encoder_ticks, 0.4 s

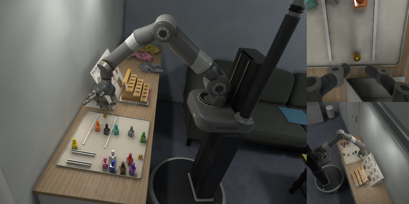R joints 7 47 -14 93 4 46 -25, 638 -171 871, 3 -1 -100, 97 -26 3, 27, tips 0 -26 176, 30 122 160, 0 24 178, -30 125 157. Torso joints 797. Base. Camera 558 920 1687, -16 -81 -57, -99 10 13
2124,2586,1894,3107,2090,2572,1763,27,0,-26,176,30,122,160,0,24,178,-30,125,157,797,0,0,2048

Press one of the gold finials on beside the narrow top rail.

2129,2604,1901,3108,2103,2544,1766,27,0,-27,176,30,125,157,0,24,178,-30,124,157,797,0,0,2048
